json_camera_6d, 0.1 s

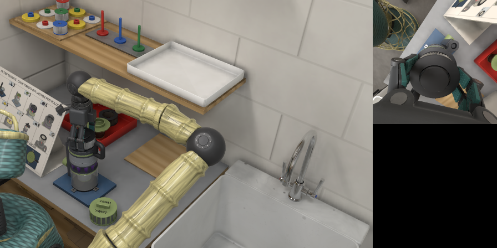R -370 55 1637, -9 81 58, 21 -55 81, 84. Base. Camera 1261, 10 -81 -58
{"arm": {"position": [-0.370, 0.055, 1.637], "rotation": [-0.973, -0.197, 0.124, 0.214, -0.550, 0.808], "gripper": 0.084}, "base": [0.000, 0.000, 0.000]}

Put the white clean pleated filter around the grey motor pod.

{"arm": {"position": [-0.370, 0.056, 1.637], "rotation": [-0.973, -0.196, 0.124, 0.214, -0.552, 0.806], "gripper": 0.104}, "base": [0.000, 0.000, 0.000]}
